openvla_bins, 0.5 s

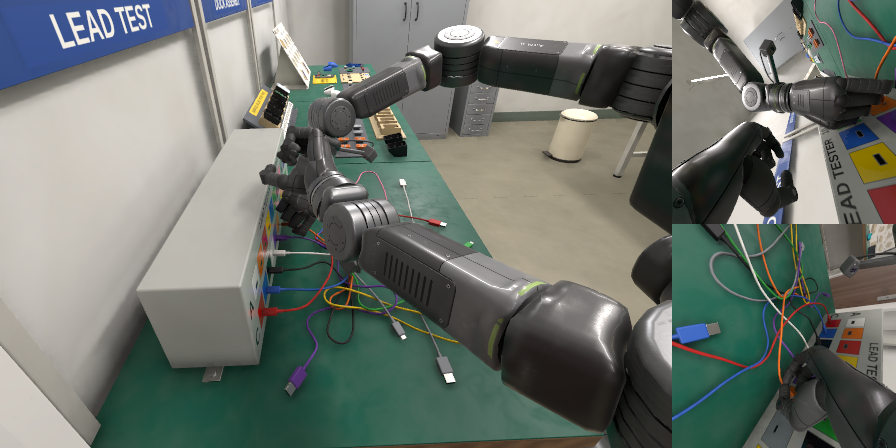R -88 0 710, -50 57 65, 4 77 -64, 0, tips 18 45 107, 19 58 108, 6 45 64, -10 42 58, -22 41 53. L -104 -101 549, -91 -24 35, -41 69 -60, 10, tips 18 -29 106, 17 -65 108, 6 -43 74, -10 -41 66, -22 -39 60. Base. Camera 431, -2 -83 -56

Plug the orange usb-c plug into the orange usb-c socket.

127 127 128 158 126 130 0 128 128 128 128 128 128 128 128 128 128 128 128 128 128 128 128 128 128 128 128 128 25 128 128 128 128 128 128 128 128 128 128 128 128 128 128 128 128 128 128
